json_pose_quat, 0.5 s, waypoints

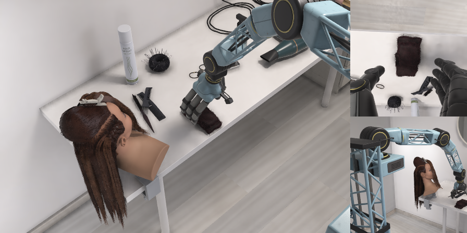R 917 -185 845, 27 0 -96, 1 100 1, 125, tips 0 -74 176, 30 74 178, 0 74 178, -30 74 178. Camera 25 647 2094, 54 -42 -73, -66 -75 -6
{"arm": {"position": [0.917, -0.185, 0.845], "rotation": [0.138, 0.004, 0.990, 0.002], "gripper": 0.125, "thumb": [0.000, -0.074, 0.176], "index": [0.030, 0.074, 0.178], "middle": [0.000, 0.074, 0.178], "ring": [-0.030, 0.074, 0.178]}}

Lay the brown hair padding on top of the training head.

{"arm": {"position": [0.927, -0.185, 0.794], "rotation": [0.130, 0.004, 0.991, 0.004], "gripper": 0.093, "thumb": [0.000, -0.062, 0.176], "index": [0.030, 0.052, 0.178], "middle": [0.000, 0.052, 0.178], "ring": [-0.030, 0.052, 0.178]}}
